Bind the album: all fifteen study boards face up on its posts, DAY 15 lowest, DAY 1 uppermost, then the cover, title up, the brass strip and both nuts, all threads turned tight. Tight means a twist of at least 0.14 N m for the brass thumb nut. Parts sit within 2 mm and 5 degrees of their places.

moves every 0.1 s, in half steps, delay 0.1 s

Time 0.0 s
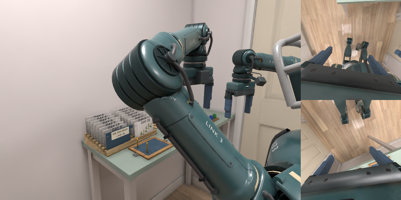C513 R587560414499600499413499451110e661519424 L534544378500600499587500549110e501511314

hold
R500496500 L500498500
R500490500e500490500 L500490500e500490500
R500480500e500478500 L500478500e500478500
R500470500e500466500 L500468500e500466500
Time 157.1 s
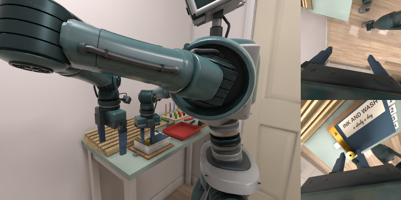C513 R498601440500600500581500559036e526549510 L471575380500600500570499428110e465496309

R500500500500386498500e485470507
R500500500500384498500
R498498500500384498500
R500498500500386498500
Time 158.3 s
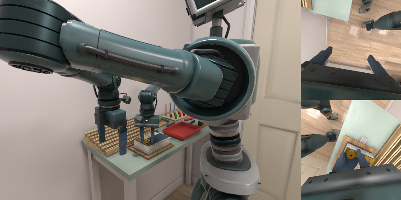C513 R498601439500600500401500490036e518532511 L471575380500600500570499428110e465497309

R498500500500384498500
R500500500500384498500
R500498500500384498500
R500500500500384498500
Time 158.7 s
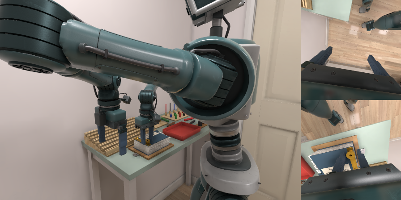C513 R498601440500600500445500417036e516527511 L471575380500600500570499428110e465497309

R500500500500386498500e489474493
R500500500502386498500
R500500500502384498500
R500500500500384498500
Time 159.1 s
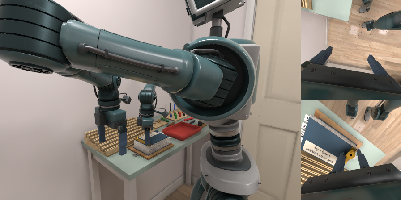C513 R498601440500600500528500404036e514521509 L471575380500600500570499428110e465497309

R500500500500384498500
R500498500500400498483e491474493
R500500500500482500500
R500500500500568502500
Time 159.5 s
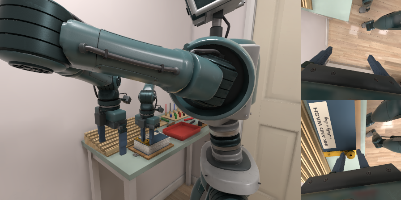C513 R498601440500600500585500448031e513518508 L471575380500600500570499428110e465496309

R500500500500608502500
R500500500500616502500
R500500500500616502500
R500500500500616502492e508520505
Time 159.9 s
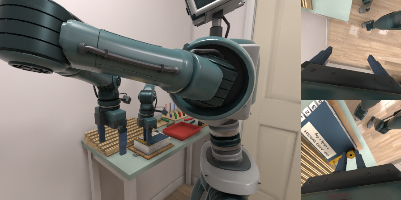C513 R498601440500600500523501403025e515524510 L471575380500600500570499428110e465497309

R500500500498616502500
R500500500498614502500
R500500500500616502500
R500500500500616502500e508520503
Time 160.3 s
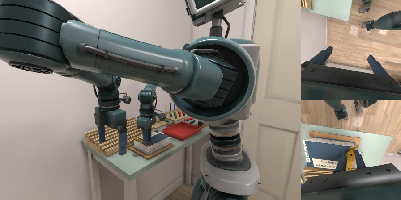C513 R498601440500600500449500414025e516527511 L471575380500600500570499428110e465497309

R500500500500616502504
R500500500500616502500
R500500500500616502500
R500500500500616502500
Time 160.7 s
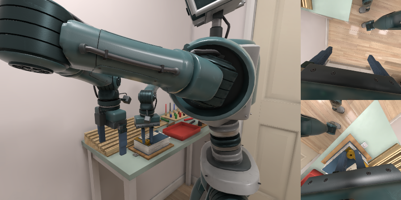C513 R498601440500600501401500484024e518532511 L471575380500600500570499428110e465497309

R500500500500616504504e510520501
R500500500500614504500
R500500500500616504500
R500500500500616502500
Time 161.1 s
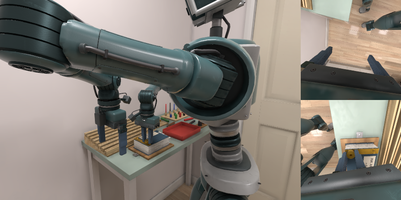C513 R498601440500600500424500565024e521537511 L471575380500600500570499428110e465497309

R500500500500616502500
R500500500500616502500e510522497
R500500502500614502500
R500500502502616502500
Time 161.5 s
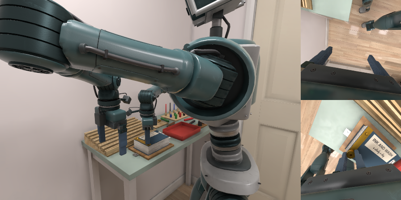C513 R498601439500600500513500599024e524544511 L471575380500600500570499428110e465497309

R500500502502616502500
R500500502500616502500
R502500502500616502500e513522495
R502500502502608502500
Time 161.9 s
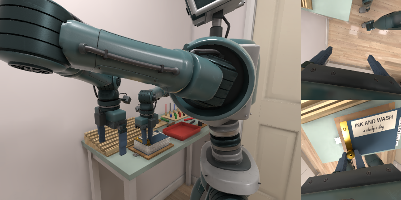C513 R498601439500600499584500554024e527550509 L471575380501600500570499428110e465497309

R502500502502566502500
R500500502502524500500
R500500502500504500500
hold
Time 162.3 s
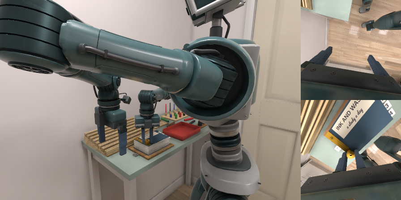C513 R498601439500600500599500515024e528553508 L471575380500600500570499428110e465497309

hold
R502500502502450500512
R502500502500402498500
R500500500500384498500
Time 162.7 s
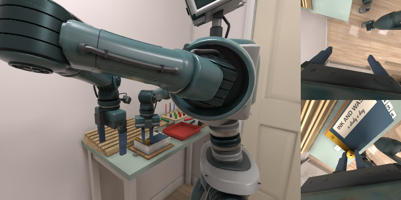C513 R498601440500600500592500539031e527550509 L471575380500600500570499428110e465497309

R498500500500384498500e483468506
R500500500500384498500
R500500500500384498500
R500500498500384498500
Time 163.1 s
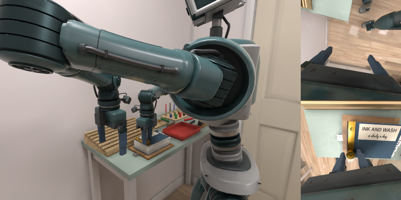C513 R498601440500600500529500596036e524544511 L471575380500600500570499428110e465497309

R500498498500384498500
R500498500500386498500e488470503
R500500500500386498500
R500500500500386498500
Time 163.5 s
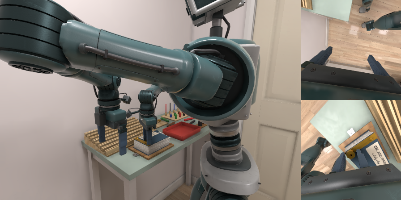C513 R498601440500600500445500583036e521538511 L471575380500600500570499428110e465496309

R500500500500384498500
R500500500500384498500
R500500500500384498500e488472499
R500500500500384498500
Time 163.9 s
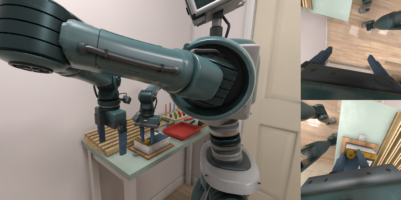C513 R498601440500600500401500511036e519533511 L471575380500600500570499428110e465496309

R500500500500386498500
R500500500500386498500
R500500500500384498500
R500500498500384498500e487474493
